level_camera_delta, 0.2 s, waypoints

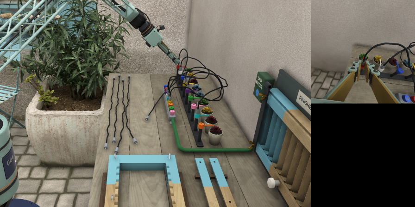R 152 623 1828, 71 70 5, 7 0 -100, 14. Base. Camera 756, 2 45 89, 100 -5 0

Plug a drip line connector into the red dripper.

R500508500500500500486 B500500500
